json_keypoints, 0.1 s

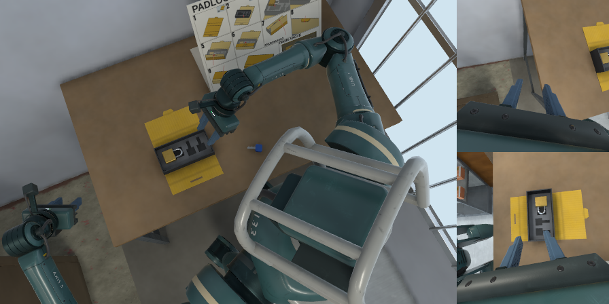R 390 -57 133, 9 45 -89, 97 -24 -2, 43. L 527 337 113, 35 -36 -87, -72 -69 0, 42. Base. Camera 127 144 1030, 19 -22 -96, -72 -69 1
{"right": {"points": [378.5, -111.3, 239.9, 358.9, -50.0, 133.8, 420.6, -65.0, 132.7]}, "left": {"points": [485.2, 380.2, 216.6, 504.5, 315.9, 112.5, 549.1, 358.3, 112.8]}, "base": [0.0, 0.0, 0.000]}

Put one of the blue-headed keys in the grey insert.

{"right": {"points": [378.1, -111.7, 240.0, 358.6, -50.3, 133.9, 420.3, -65.3, 132.9]}, "left": {"points": [484.7, 380.0, 217.1, 504.0, 315.6, 113.0, 548.7, 358.1, 113.2]}, "base": [-9.1, 15.3, -0.102]}
